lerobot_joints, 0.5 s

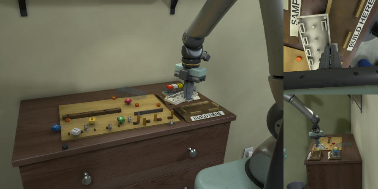R joints -22 14 -19 122 7 45 67, 444 39 73, 0 0 -100, -93 -38 0, 2. Torso joints 564. Base. Camera -296 517 433, 86 -33 -38, -35 -94 2
{"j1.pos": -22.3, "j2.pos": 14.2, "j3.pos": -18.9, "j4.pos": 121.7, "j5.pos": 6.7, "j6.pos": 45.0, "j7.pos": 66.9, "grip.pos": 2, "t1.pos": 564.1, "forward.pos": 0.0, "left.pos": 0.0, "turn_left.pos": 0.0}

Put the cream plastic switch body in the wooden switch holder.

{"j1.pos": -19.1, "j2.pos": 13.0, "j3.pos": -24.4, "j4.pos": 128.9, "j5.pos": 8.6, "j6.pos": 39.5, "j7.pos": 77.3, "grip.pos": 0, "t1.pos": 564.2, "forward.pos": 0.0, "left.pos": 0.0, "turn_left.pos": 0.0}
